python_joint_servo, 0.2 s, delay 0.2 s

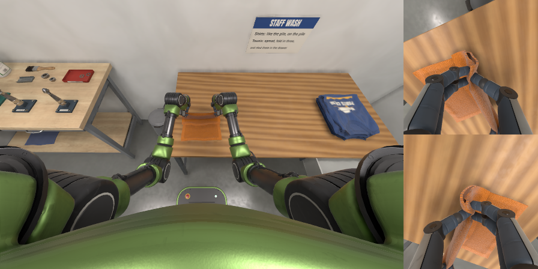R joints -11 17 90 11 -64 161, 643 -98 920, 9 0 -100, -88 -46 -8, 0, tips 0 -8 142, 12 7 144, -12 7 144. L joints -10 17 90 12 -65 161, 639 104 919, 8 0 -100, 89 -46 7, 0, tips 0 7 142, 12 -8 145, -12 -10 145. Torso joints 678. Base. Head 0 63. Camera 98 0 1663, 45 0 -89, 0 -100 0
right.servo_j([-0.186, 0.303, 1.568, 0.194, -1.118, 2.815])
right.gripper.move(0.000)
right.move_thumb(0.000, -0.008, 0.142)
right.move_index(0.012, 0.007, 0.144)
right.move_middle(-0.012, 0.007, 0.144)
left.servo_j([-0.173, 0.296, 1.579, 0.206, -1.131, 2.810])
left.gripper.move(0.000)
left.move_thumb(0.000, 0.007, 0.142)
left.move_index(0.012, -0.008, 0.145)
left.move_middle(-0.012, -0.010, 0.145)
torso.move(0.678)
base.move(0.000, 0.000, 0.000)
head.move(-0.002, 1.099)

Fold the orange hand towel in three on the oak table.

right.servo_j([-0.204, 0.183, 1.740, 0.185, -1.142, 2.822])
right.move_thumb(0.000, 0.009, 0.133)
right.move_index(0.012, -0.005, 0.138)
right.move_middle(-0.012, -0.007, 0.137)
left.servo_j([-0.189, 0.175, 1.754, 0.197, -1.155, 2.817])
left.move_thumb(0.000, -0.009, 0.133)
left.move_index(0.012, 0.005, 0.138)
left.move_middle(-0.012, 0.005, 0.138)
